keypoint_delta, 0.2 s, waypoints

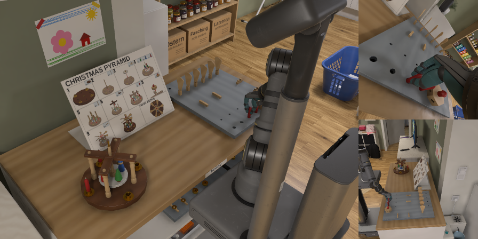R 310 917 1195, 0 100 0, -57 0 82, 6, tips 12 29 105, 20 46 106, 5 49 105. Base. Camera 971, 1 63 78, 100 -1 0

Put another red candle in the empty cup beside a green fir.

R500496500498500504504500495t502513495i499494498m500495498 B500500500
